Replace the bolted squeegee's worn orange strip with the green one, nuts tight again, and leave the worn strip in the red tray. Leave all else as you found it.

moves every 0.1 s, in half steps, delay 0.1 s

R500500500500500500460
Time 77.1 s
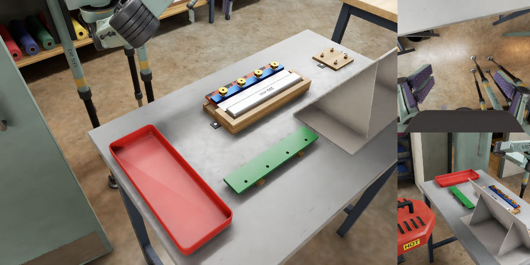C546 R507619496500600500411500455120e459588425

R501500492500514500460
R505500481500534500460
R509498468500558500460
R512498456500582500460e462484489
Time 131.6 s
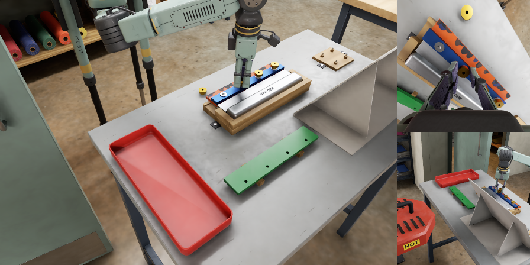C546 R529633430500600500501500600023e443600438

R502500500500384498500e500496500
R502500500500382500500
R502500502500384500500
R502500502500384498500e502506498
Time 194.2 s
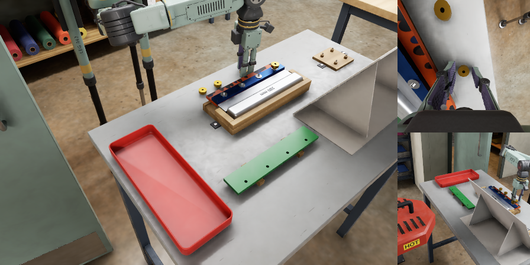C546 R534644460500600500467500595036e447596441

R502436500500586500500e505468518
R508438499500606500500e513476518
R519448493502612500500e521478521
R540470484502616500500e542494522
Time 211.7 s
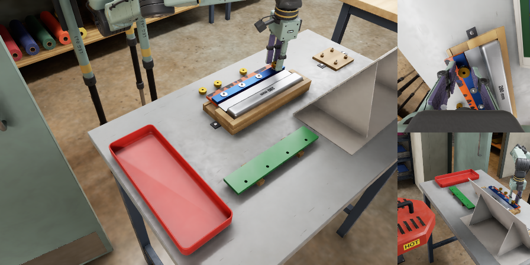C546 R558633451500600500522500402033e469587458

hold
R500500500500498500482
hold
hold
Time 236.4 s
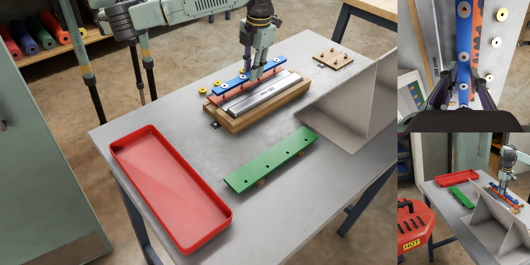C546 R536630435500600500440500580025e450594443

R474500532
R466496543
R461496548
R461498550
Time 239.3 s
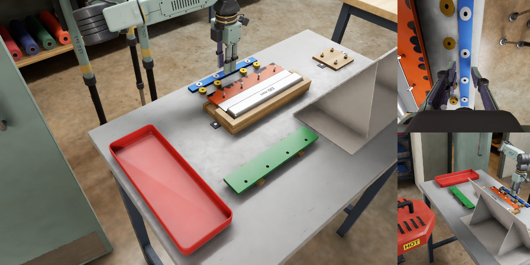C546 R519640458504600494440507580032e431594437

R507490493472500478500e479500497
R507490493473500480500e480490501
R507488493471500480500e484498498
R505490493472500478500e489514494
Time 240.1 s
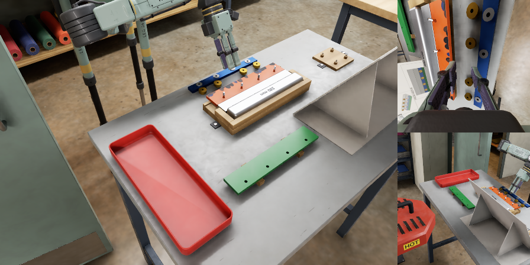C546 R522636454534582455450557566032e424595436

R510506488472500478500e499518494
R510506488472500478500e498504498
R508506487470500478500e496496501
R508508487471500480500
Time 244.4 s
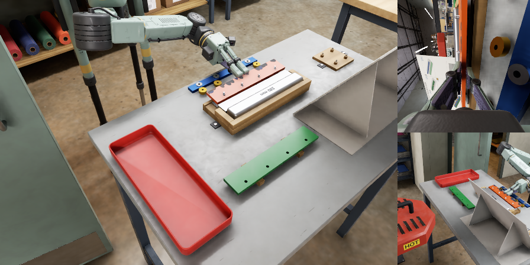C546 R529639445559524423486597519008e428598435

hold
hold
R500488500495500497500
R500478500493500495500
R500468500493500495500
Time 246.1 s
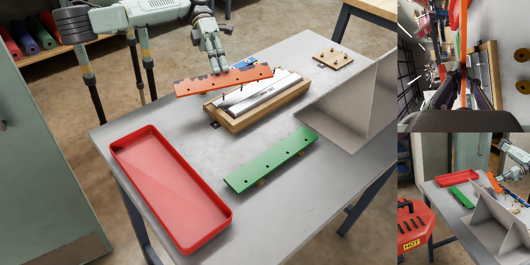C546 R511624427525539411491592538008e418594436

R457496458506530501500
R460496459510530501500
R460496461514530498500
R462498461514532498500
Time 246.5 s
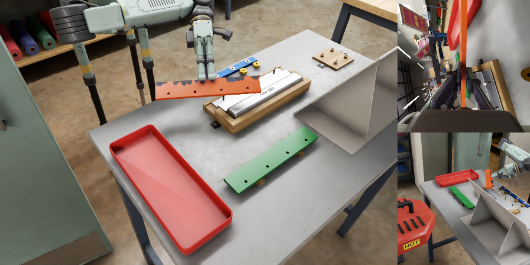C546 R502623418505546411500589546008e416594436

R464498463514532498500e498496502
R466498463514532496500e499492504
R466498463512532496500e499484506
R464498463512532498500e502472512
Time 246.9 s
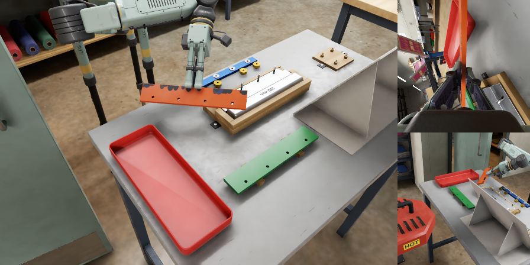C546 R494623409485556418515583554008e416594436

R466498465510532499500e504468516
R464498463506534501500e509468517
R462496459506536501500e511470517
R457496458506534499500e506478511
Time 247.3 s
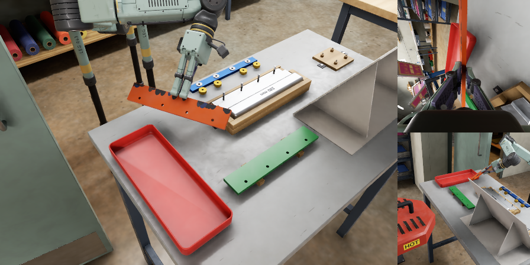C546 R486623401465561429529579554008e417587439

R450498451506534497500e501486508
R445500443505534495500e495494505
R445500441507532493500e494502499
R448500447507530495500e495504497
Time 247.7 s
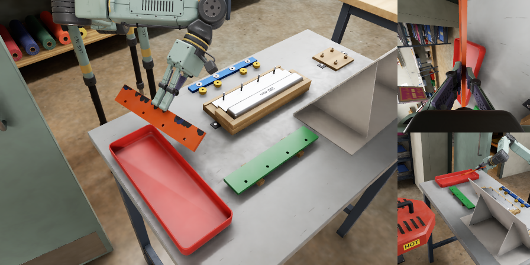C546 R475623390450566444545575548008e417584441

R455500458503524495500e498502498
R470500472502516498500e500500500
R481498481502510500500
R491498491
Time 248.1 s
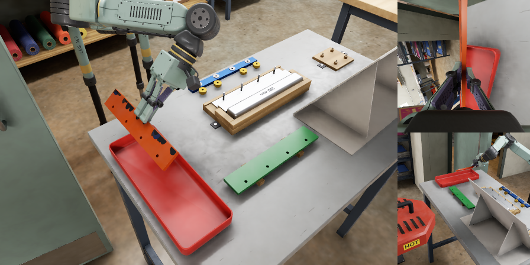C546 R466623381444570456555572543008e416585440

R498500498
R500500500498500500500
hold
B501500500
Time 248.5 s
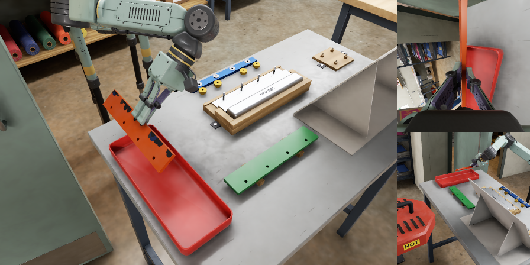C546 R465623380443569456555572542008e416585440

B509503500
B522509500
B536515500
B545519500
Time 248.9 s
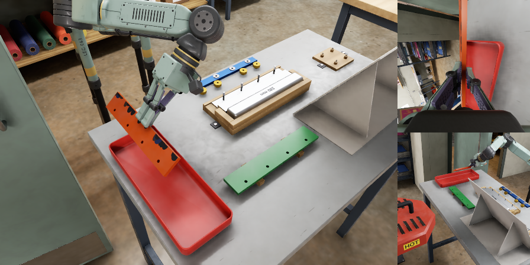C546 R470622376443570456556572542008e419585437

B548521500
B545519500
B539516500
B525510500
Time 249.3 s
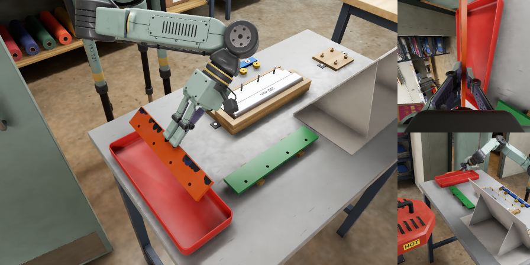C546 R488623362443569456555572542008e436585423

B510505500
hold
hold
hold
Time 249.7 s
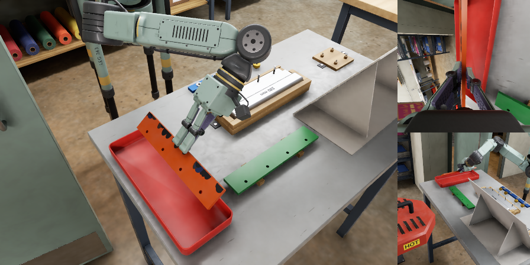C546 R491623359443569456555572542008e442585418

hold
hold
hold
R486514490
R473528480
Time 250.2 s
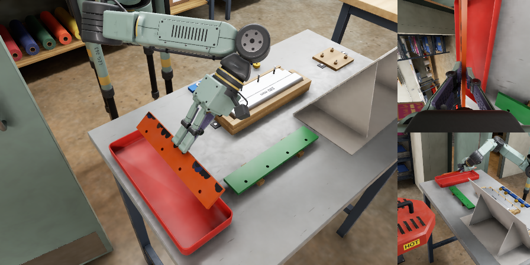C546 R491623359443569456555572542008e442585419

R464538475
R464544473
R466546475
R473544480
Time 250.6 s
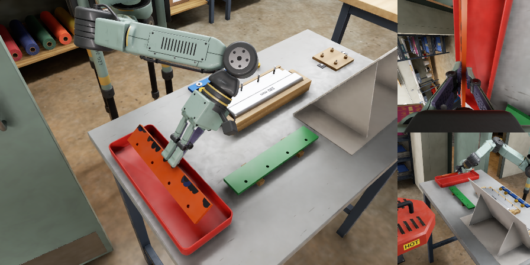C546 R484631354443569456555572542008e436588417

R484534488
R491526495
R495514497
hold
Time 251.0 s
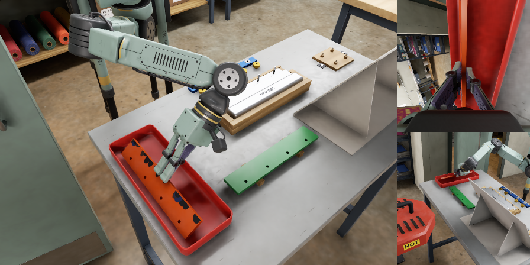C546 R480639351443569456555572542008e433592416

hold
hold
hold
R500500502500500500511
hold
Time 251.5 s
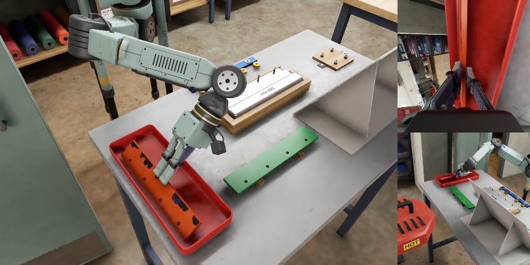C546 R479639350443570456555572542008e433592416

hold
hold
hold
R500506498
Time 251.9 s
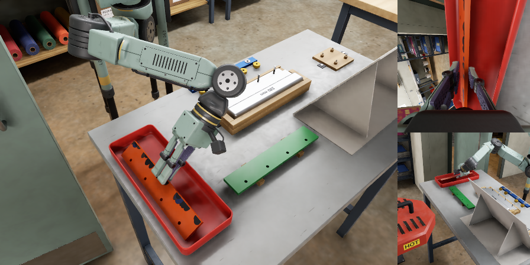C546 R479640351443570456555572542020e433592416

R502512500
R504510501
R507500505
R512486510
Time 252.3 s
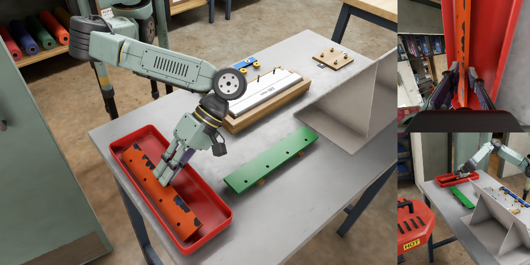C546 R480641351443569456555572542020e433593415

R518472515
R525456519
R527446520
R523454517
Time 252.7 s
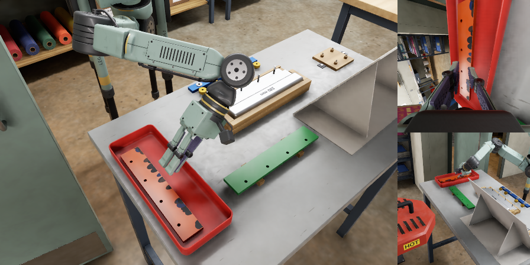C546 R485634354443570456555572542020e436590416

R516466512
R509482507
hold
hold
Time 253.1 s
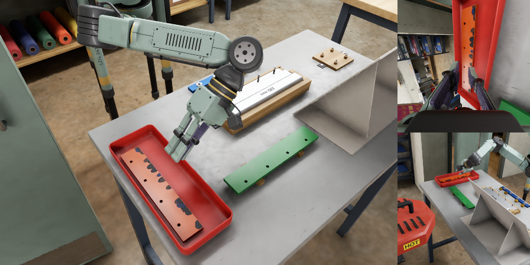C546 R488628356443570456555572542020e439587418

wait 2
R512500502510492501540
R529500504520484501540
R548500509533472501540
R562500511540462500537
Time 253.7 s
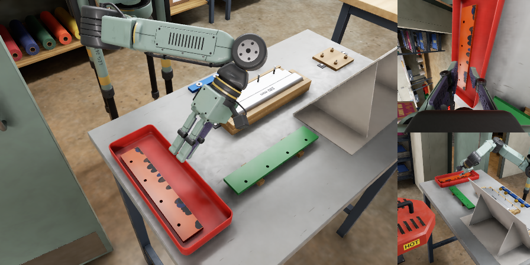C546 R492628357446574459551567554029e441587418

R575498513546452497500
R581498514548448495500
R581500516546444493500
R583504516543440492500
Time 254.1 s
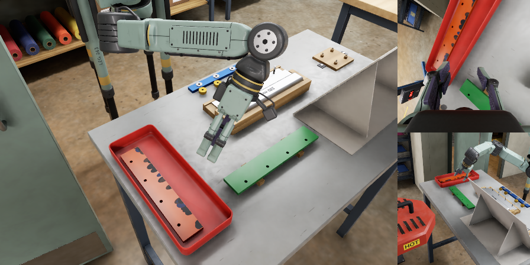C546 R508627360461587471526541588062e451590417

R583506516541438488500
R585508516538436484500
R583510514534436483500
R583510514530434481500
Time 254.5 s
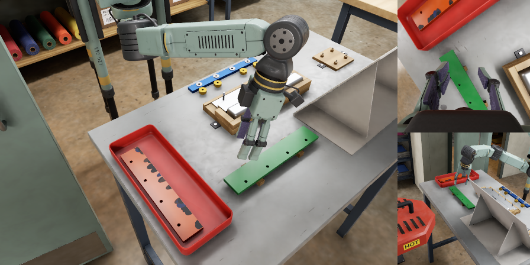C546 R527628364480597486483511598062e462594417

R575510513524440482500
R560510511518452483500
R546506509512464486500
R529504506507476491500
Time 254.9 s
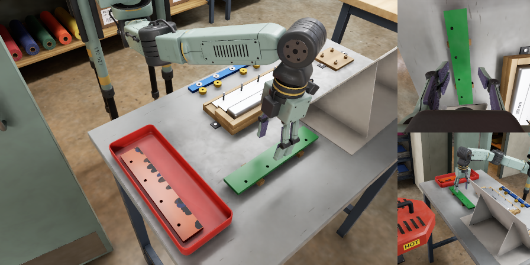C546 R542631366496600498446500584062e474599419

R514502502503488493500
hold
hold
R500500500
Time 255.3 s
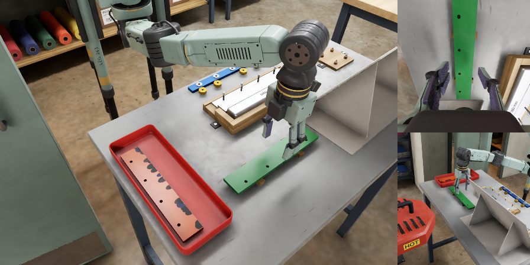C546 R544631367500600500439500579062e477600419

hold
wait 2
R500516498
R498532498
R498540498
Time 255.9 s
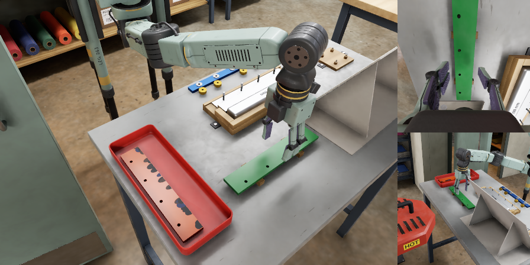C546 R544633367500600500439500579062e476600419

R498540498
R498534500500502500500
R500522500
R500510500
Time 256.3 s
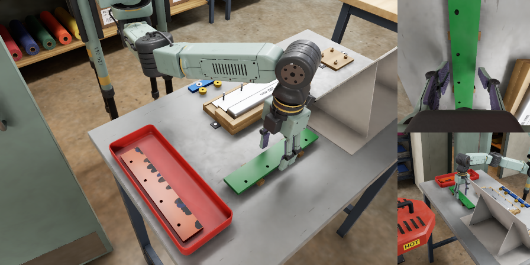C546 R544641367500600500440500580062e472604416

R500504500
hold
hold
R500500500500500500477
hold
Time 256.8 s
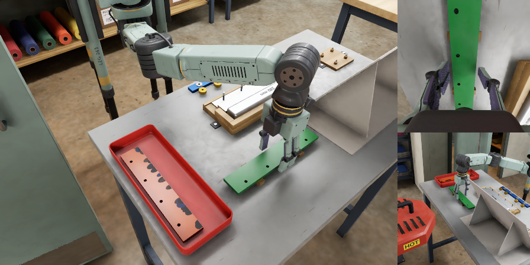C546 R544642366500600500440500580062e472605415

hold
hold
hold
hold
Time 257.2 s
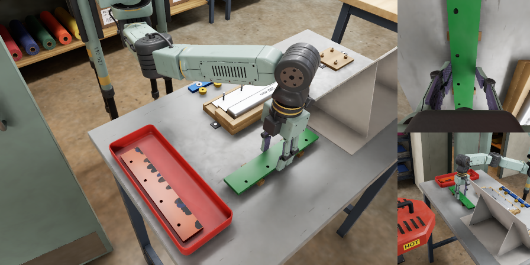C546 R544642366500600500440500580050e472605415

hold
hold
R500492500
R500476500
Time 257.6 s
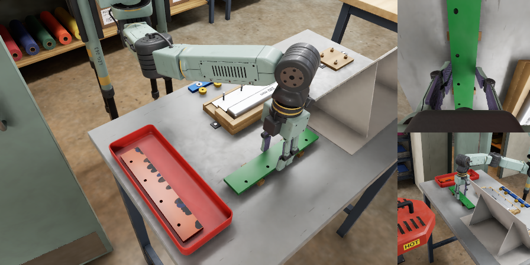C546 R544642366500600500440500580050e472605415

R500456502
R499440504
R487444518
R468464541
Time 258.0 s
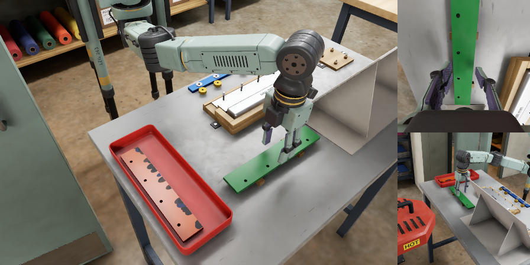C546 R544634367500600500440500580051e474601418

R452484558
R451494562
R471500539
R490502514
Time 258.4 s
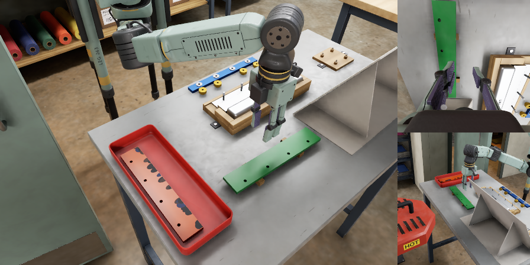C546 R535628378500600499440501580039e458598414

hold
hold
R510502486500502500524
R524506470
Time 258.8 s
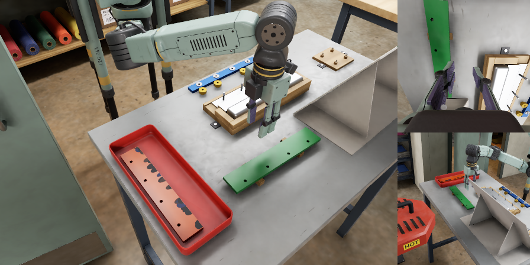C546 R534629379500600500440500580039e456598414

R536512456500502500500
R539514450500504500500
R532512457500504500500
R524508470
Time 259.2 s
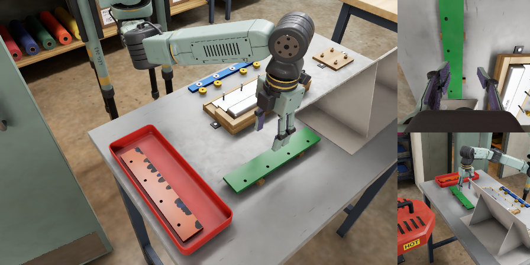C546 R541630371500600500442500581063e469599417

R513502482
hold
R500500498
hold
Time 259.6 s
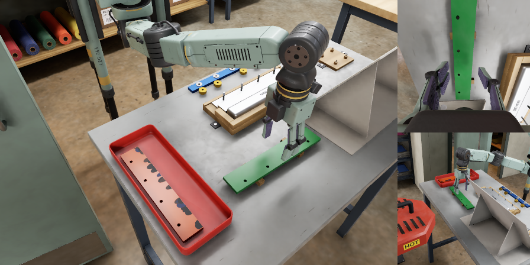C546 R544631367500600501442500582063e477600419

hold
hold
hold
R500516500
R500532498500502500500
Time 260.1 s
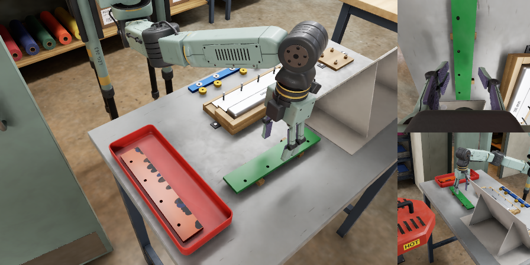C546 R544632367500600500442500582063e476600419

R499540496
R500540498
R500532500
R500522500
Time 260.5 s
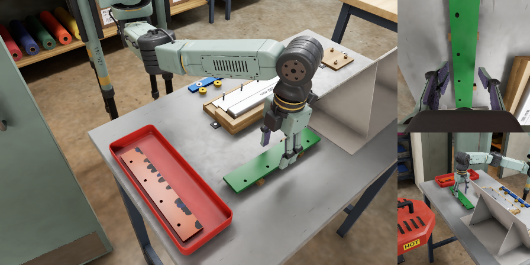C546 R544639366500600500443500582063e473603416

R500512500
hold
R500500500
hold
